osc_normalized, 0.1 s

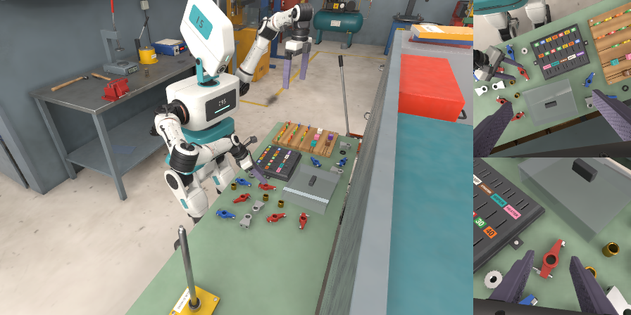R 385 8 76, 39 43 -81, 74 -67 0, 58. L 403 178 500, 0 0 -100, 0 100 0, 128. Base. Camera 944 -860 917, -52 63 -58, 77 64 0

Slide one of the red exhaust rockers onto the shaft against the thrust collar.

[0.024, 0.021, -0.060, 0.000, 0.000, 0.000, 0.10, 0.000, 0.000, 0.000, 0.000, 0.000, 0.000, -1.00, 0.000, 0.000, 0.000]
